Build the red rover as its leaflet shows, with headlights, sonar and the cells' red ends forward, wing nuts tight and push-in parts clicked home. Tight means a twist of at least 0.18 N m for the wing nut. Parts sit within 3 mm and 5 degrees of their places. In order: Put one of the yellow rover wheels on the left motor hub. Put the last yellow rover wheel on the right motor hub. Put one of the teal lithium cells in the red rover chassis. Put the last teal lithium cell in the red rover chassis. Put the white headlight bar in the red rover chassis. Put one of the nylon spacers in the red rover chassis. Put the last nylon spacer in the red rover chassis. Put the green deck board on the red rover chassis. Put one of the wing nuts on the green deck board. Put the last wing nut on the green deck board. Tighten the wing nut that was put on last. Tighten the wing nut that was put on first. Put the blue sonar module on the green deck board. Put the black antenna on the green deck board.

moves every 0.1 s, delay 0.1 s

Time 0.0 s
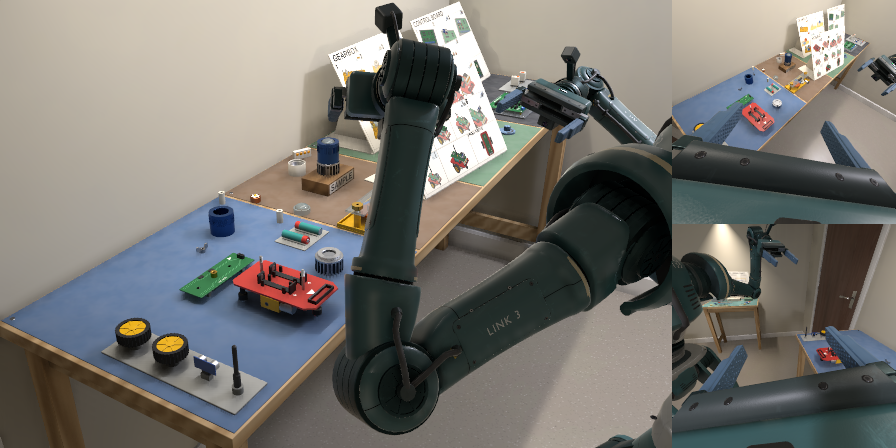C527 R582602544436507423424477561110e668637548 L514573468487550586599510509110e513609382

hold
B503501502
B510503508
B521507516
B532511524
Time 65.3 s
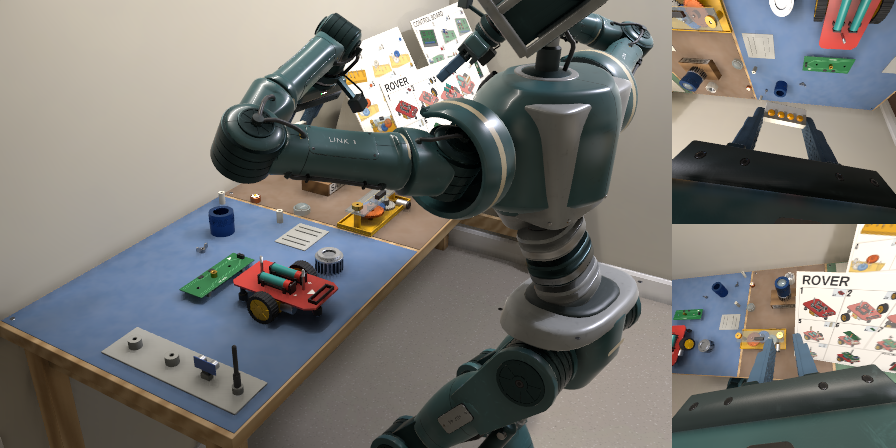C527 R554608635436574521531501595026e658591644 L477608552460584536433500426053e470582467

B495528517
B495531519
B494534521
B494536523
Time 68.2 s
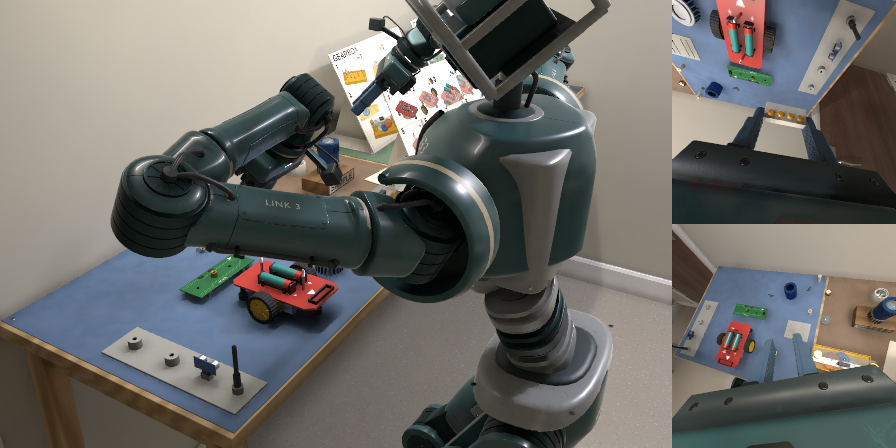C527 R506608578433574506509500600026e605591610 L466619494453584527451500413053e454577414

L536547527
L535550524500501500500
L533551522
L528551519
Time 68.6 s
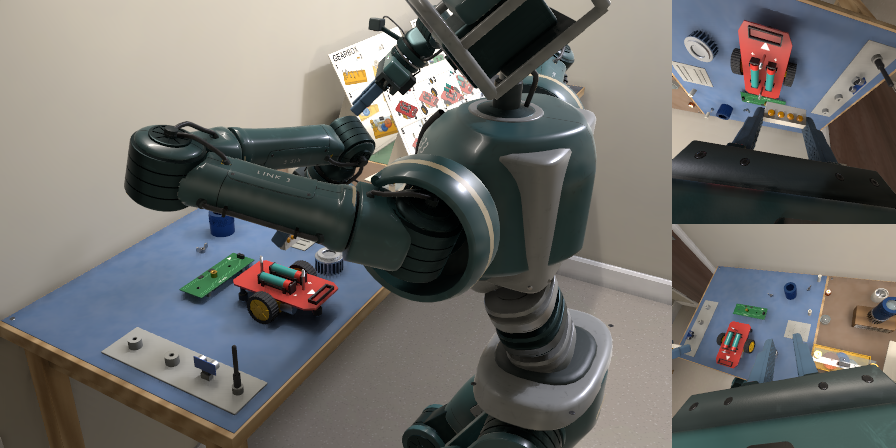C527 R507608578433574506509500600026e605591610 L481639505453584526450499413053e450580443

L522548515
L514541510
L508531505
L503518502
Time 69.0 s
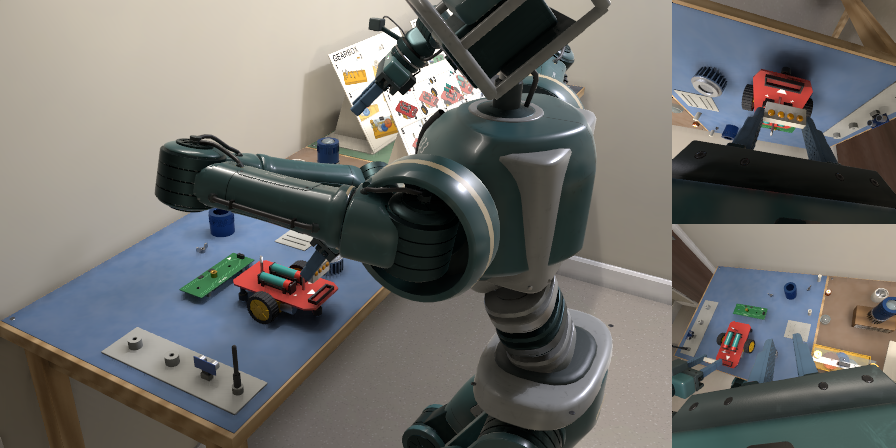C527 R507608578433574506509500600026e605591610 L490659512453584527450500413053e452592463

hold
hold
hold
hold
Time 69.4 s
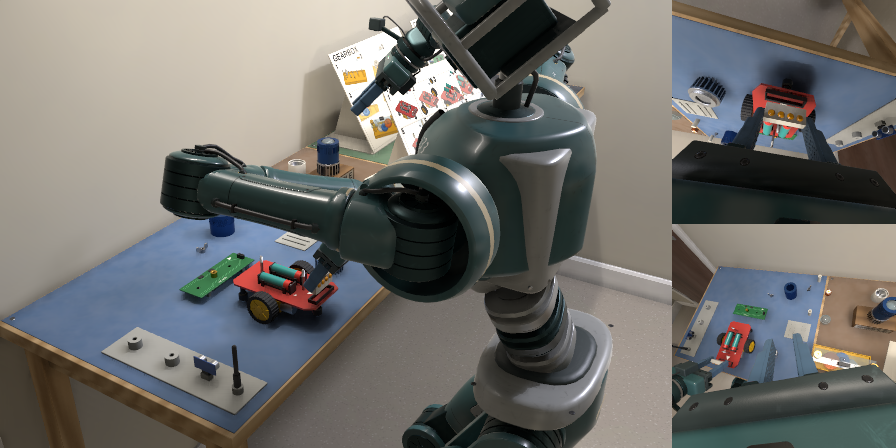C527 R507608578433574506509501600026e605591610 L491663513454584527450500414053e452595465

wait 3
L500501500
L500503501
L500505501
L501505501
L501505501500501500500
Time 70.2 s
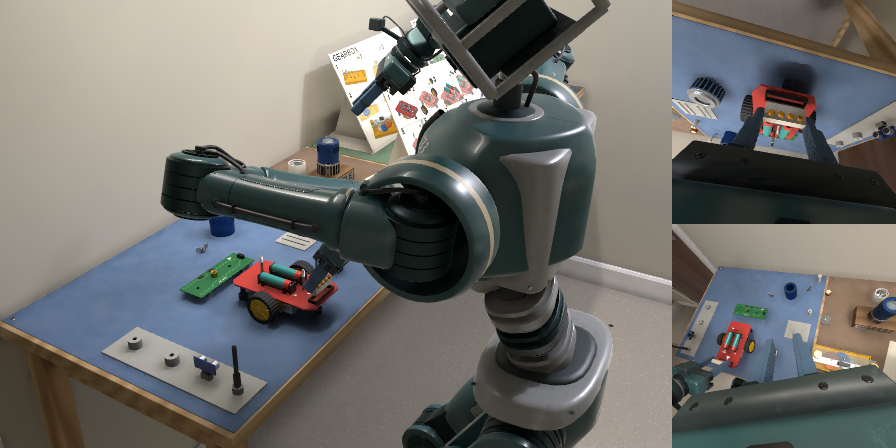C527 R507608578433574506509501600026e605591610 L491664513454584527450500414053e452596465

L501506501
L500506500
L500505500
L500505500
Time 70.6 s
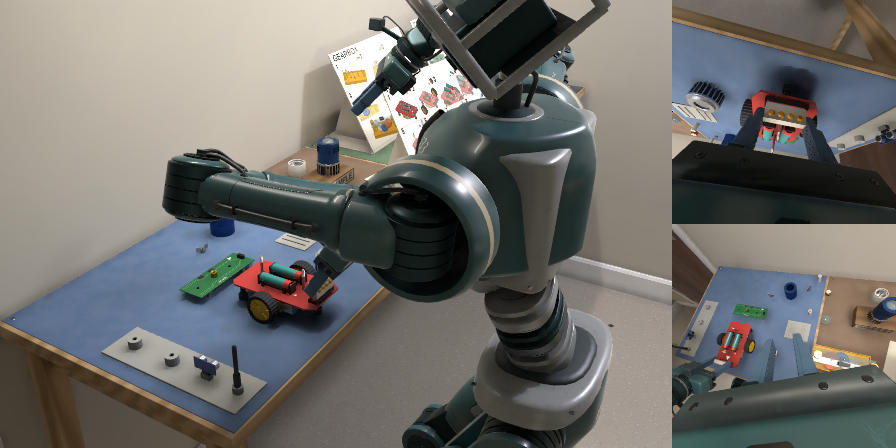C527 R507608578433574506509501600026e605591610 L491667513454584528449500414053e452597466

L500507500
L500500500500500500500
hold
hold
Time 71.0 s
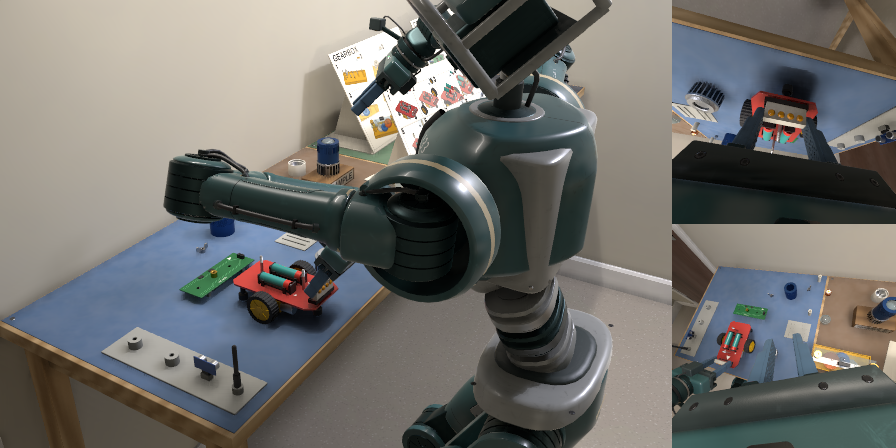C527 R507608578433574506509500600026e605591610 L491667513453584528449500414053e452597466

hold
hold
hold
L500497501
L500495501
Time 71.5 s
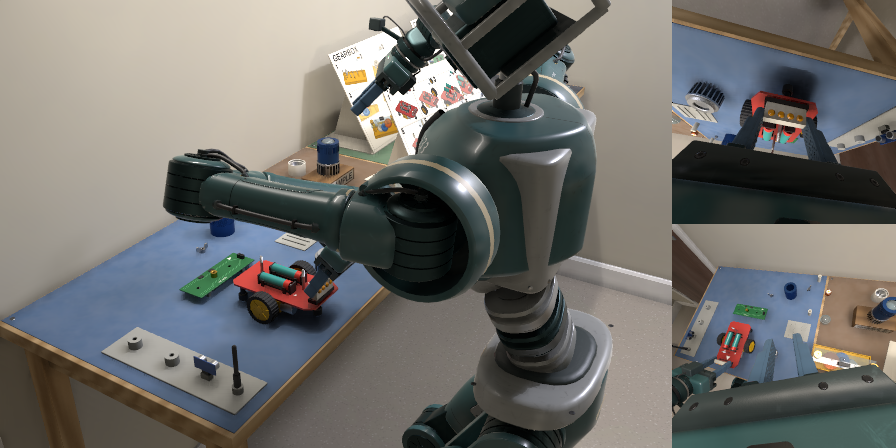C527 R507608578433574506509501600026e605591610 L491667513453584528449500414053e452597466

L500495500
hold
hold
hold
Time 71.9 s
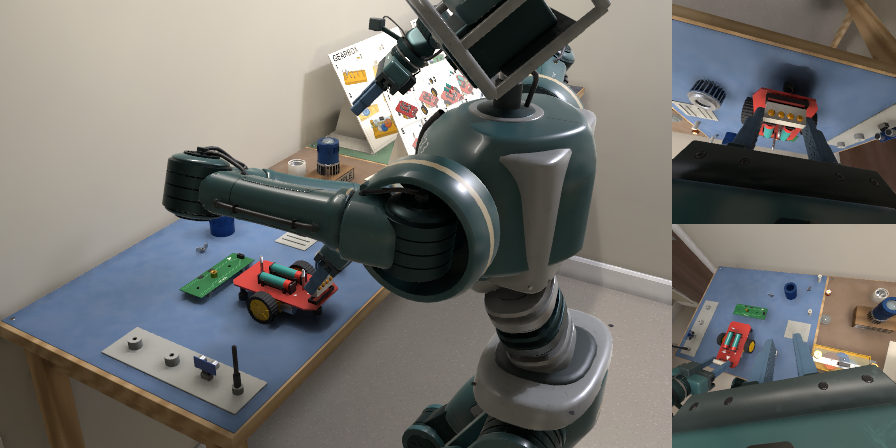C527 R507608578433574506509501600026e605591610 L491665514453584528449500414053e452596466

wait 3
L500501500
L499503501
L498504501500499500500
L498505501
L499505500
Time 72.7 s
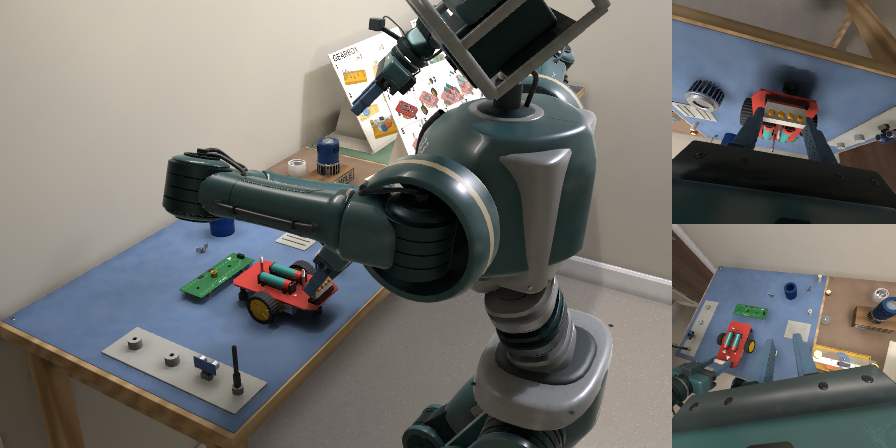C527 R507608578433574506509501600026e605591610 L490666514453584527450500414053e452597466

L500505500
L500506500
L500505500
L500504500
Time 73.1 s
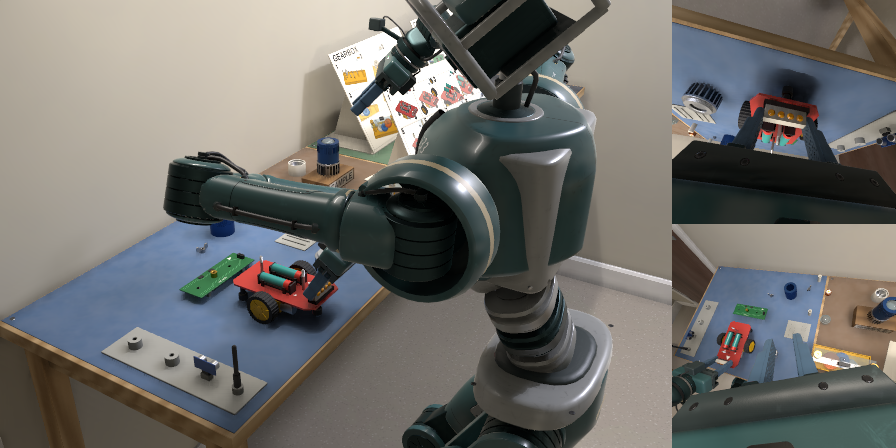C527 R507608578433574506509501600026e605591610 L490668514453584527450500414053e452598466

hold
hold
L500500500500500500500
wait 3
L500500500500500500515
L500500500500500500513
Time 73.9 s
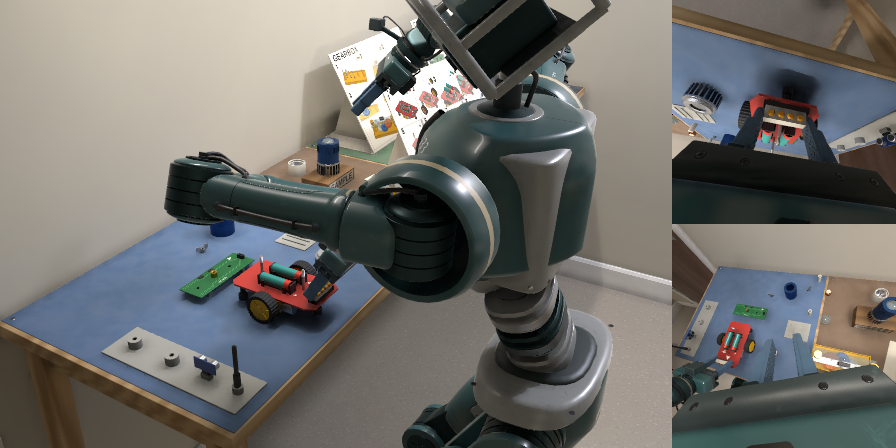C527 R507608578433574506509501600026e605591610 L490668514453584528450500413053e453598466

hold
hold
hold
hold
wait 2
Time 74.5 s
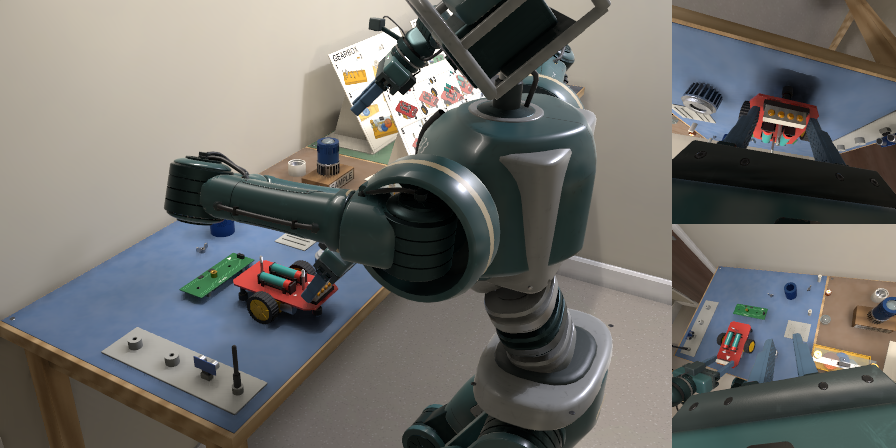C527 R507608578433574506509501600026e605591610 L490668514453584528450500414066e453599466

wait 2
R493513506500504499515 L499487499502498498500
R484528512500508499500 L496475498505493496500
R477542516499510499500 L483473498513482492500
R474548519499511499500 L470478497520471488500
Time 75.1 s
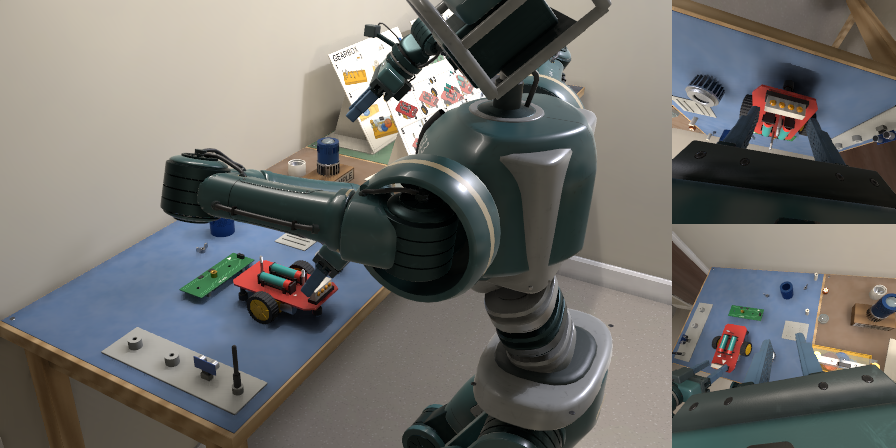C527 R503613580434575510515500599037e603591611 L490663513454584528453504412066e451596463

R472551520500511498500 L462483495524465485500
R471551520500511499500 L461487492525464484500
R471552521500510499500e468508505 L460490490525464483500
R471551521500510500500 L461492488525465483500
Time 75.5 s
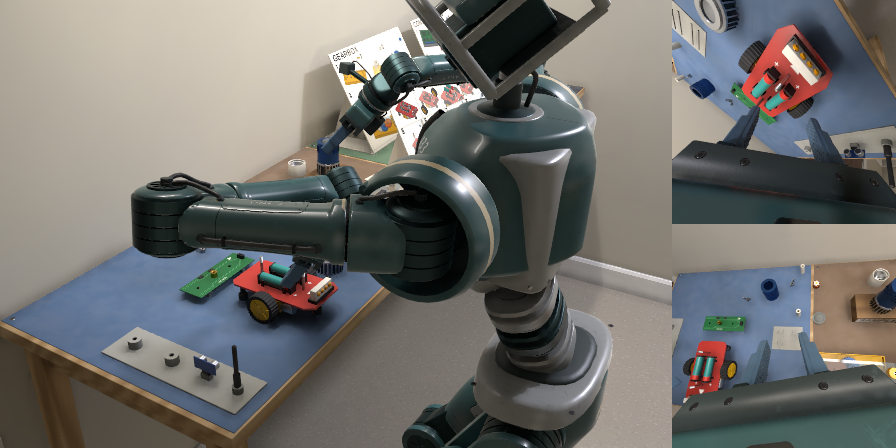C527 R492633588438576519530501595041e592595613 L476656511455583534501539408066e447599440

R471551521500510500500 L461493487525465482500
R472551520500510500500 L462494486524466481500
R474548520500509500500 L462495485523466480500
R475543518501508500500 L463496484523466479500
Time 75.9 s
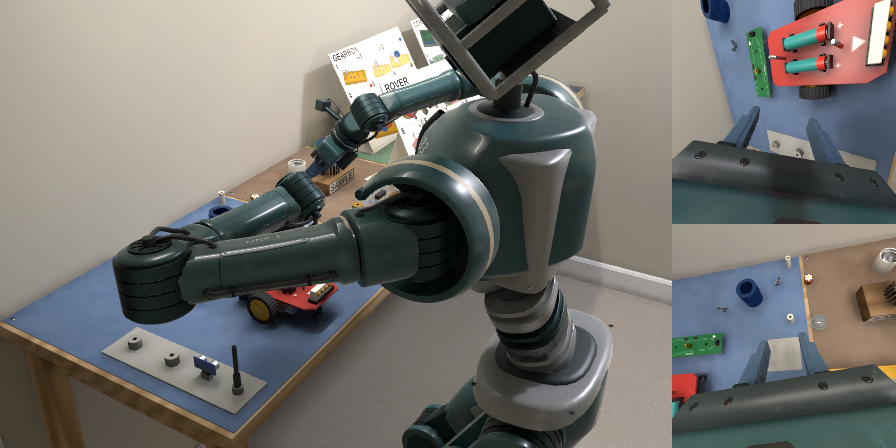C527 R480654596442577527543500590041e578600614 L460653505457580542554560441066e450604415

R480534514501506500500e475511497 L465497484523466479500
R485525510e482508497 L466498483523466478500
R491513506500501501500 L467499482523467478500
R497505503 L470500482522468477500
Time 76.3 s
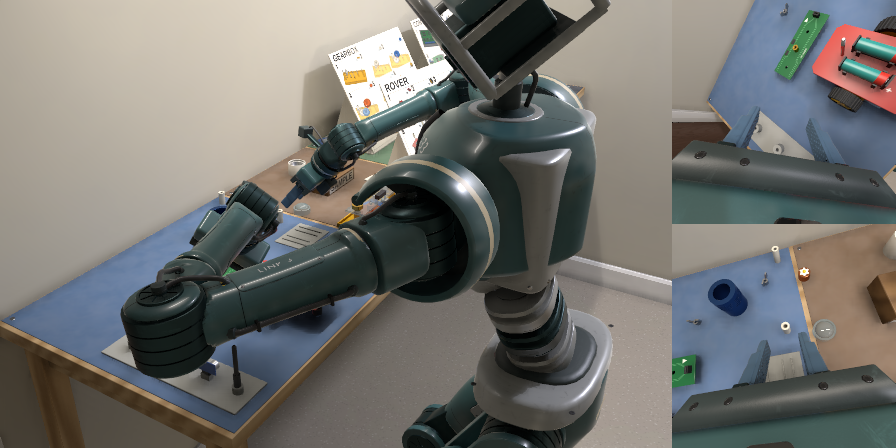C527 R471669602445577532550500586041e568606612 L446651498459577548587549496066e458607397

L475501482521469477500
L481502482519472479500
L491504483514479484500
L499506484509487489500
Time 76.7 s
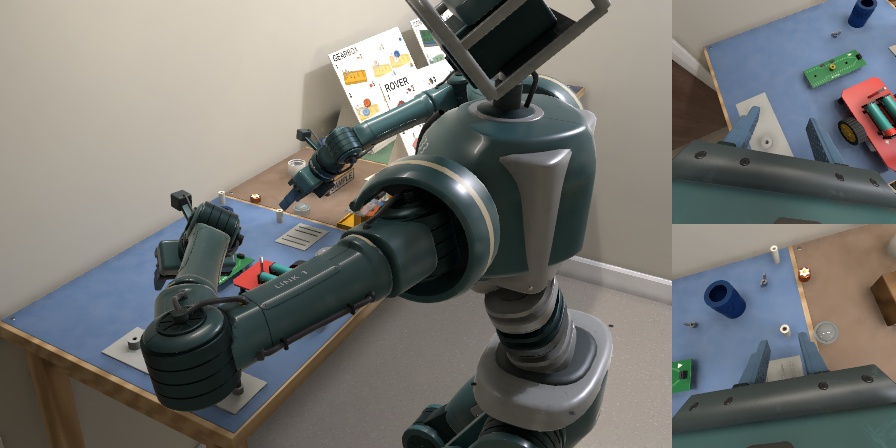C527 R470671603444576532550500586041e568607612 L435652491460574554588513546066e466607386

L502504491504494495500
hold
hold
L500500500
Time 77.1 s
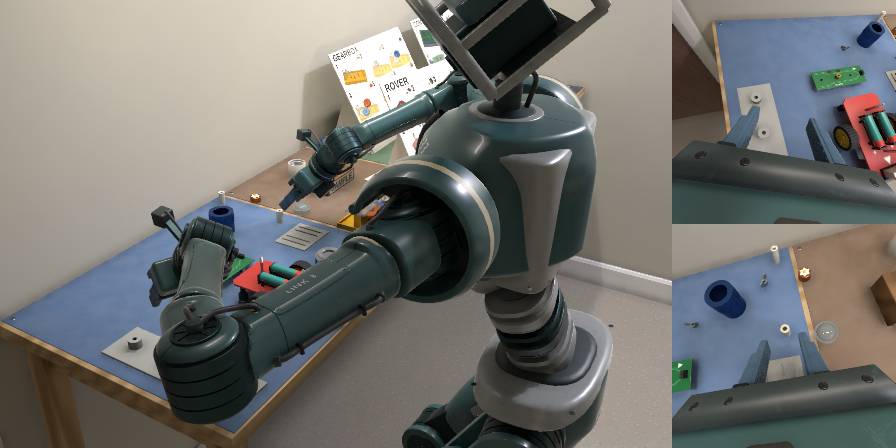C527 R470671603444576532550500586041e568607612 L435653486461574555582500557066e470606382

L500500500500500500500
hold
hold
R495505504500501500500
R490511508
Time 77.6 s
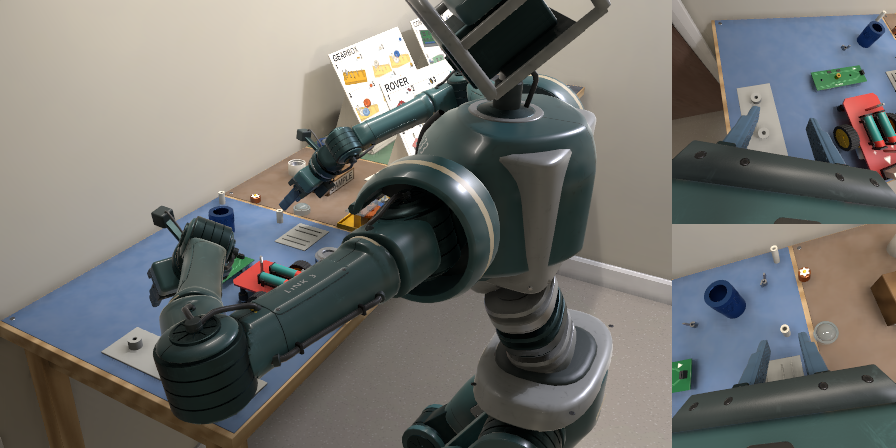C527 R470671603444576532551500586041e568607612 L435653487461574555582500557066e470606382

R487516509
R487516509
R489515507
R492512506
